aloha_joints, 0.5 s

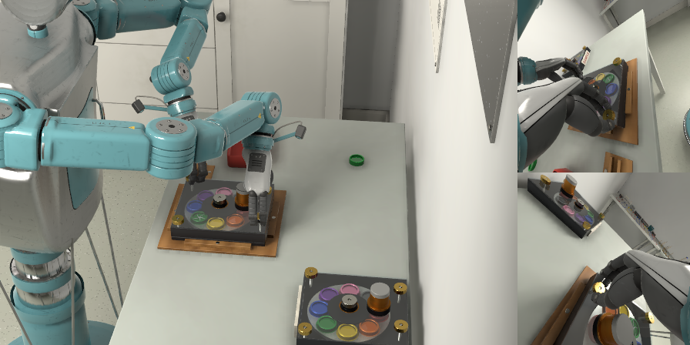R joints 91 -6 -97 59 72 -115 156, 519 -48 59, 0 0 -100, -4 -100 0, 21, tips 15 29 124, 24 65 125, 7 65 125. L joints 88 48 -102 141 41 -57 52, 351 79 59, 0 0 -100, -61 79 0, 17, tips 13 -31 124, 24 -63 125, 7 -62 125. Torso joints 268. Base. Camera 690 -1465 1150, -10 82 -57, 99 12 -1
[1.537, 0.843, -1.778, 2.454, 0.722, -1.001, 0.901, 0.17, 0.013, -0.031, 0.124, 0.024, -0.063, 0.125, 0.007, -0.062, 0.125, 1.587, -0.101, -1.686, 1.033, 1.251, -2.012, 2.722, 0.22, 0.015, 0.029, 0.124, 0.024, 0.065, 0.125, 0.007, 0.065, 0.125, 0.268, 0.000, 0.000, 0.000]

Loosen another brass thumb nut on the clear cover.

[1.727, 0.832, -1.926, 2.290, 1.263, -0.673, 0.096, 0.26, 0.013, -0.027, 0.124, 0.024, -0.068, 0.125, 0.007, -0.066, 0.125, 1.683, 0.033, -1.821, 1.404, 1.166, -1.826, 2.461, 0.01, 0.016, 0.044, 0.119, 0.023, 0.058, 0.123, 0.006, 0.058, 0.122, 0.268, 0.000, 0.000, 0.000]
